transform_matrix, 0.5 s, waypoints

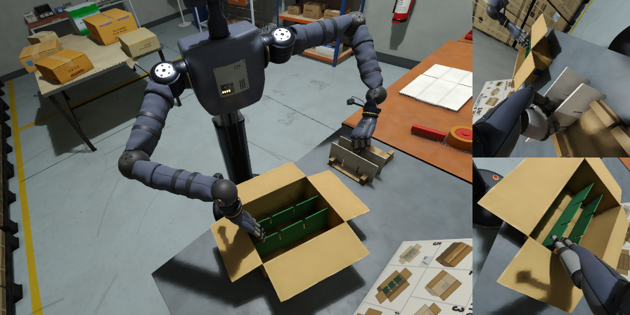R 544 -201 129, 9 -53 -84, 6 85 -53, 30, tips 56 104 75, 26 143 97, 5 153 102, -17 145 98, -40 123 85. L 390 430 95, 29 10 -95, -31 95 1, 8, tips 16 -34 125, 24 -54 125, 6 -59 125, -10 -40 66, -21 -39 60. Base. Camera 925 -214 862, -69 14 -71, 34 93 -15
right matrix: -0.994 0.063 0.085 0.544 0.009 0.848 -0.530 -0.201 -0.106 -0.526 -0.844 0.129; gripper: 0.030; thumb: 0.056 0.104 0.075; index: 0.026 0.143 0.097; middle: 0.005 0.153 0.102; ring: -0.017 0.145 0.098; little: -0.040 0.123 0.085
left matrix: -0.906 -0.306 0.292 0.390 -0.290 0.952 0.099 0.430 -0.308 0.006 -0.951 0.095; gripper: 0.008; thumb: 0.016 -0.034 0.125; index: 0.024 -0.054 0.125; middle: 0.006 -0.059 0.125; ring: -0.010 -0.040 0.066; little: -0.021 -0.039 0.060
base: 0.000 0.000 0.000

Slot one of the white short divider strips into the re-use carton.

right matrix: -0.994 0.074 0.075 0.544 0.023 0.846 -0.533 -0.201 -0.103 -0.528 -0.843 0.128; thumb: 0.055 0.104 0.075; middle: 0.005 0.152 0.102
left matrix: -0.906 -0.306 0.292 0.390 -0.289 0.952 0.100 0.430 -0.308 0.006 -0.951 0.095; gripper: 0.000; thumb: 0.016 -0.042 0.123; index: 0.023 -0.047 0.125; middle: 0.006 -0.053 0.125; ring: -0.010 -0.040 0.065
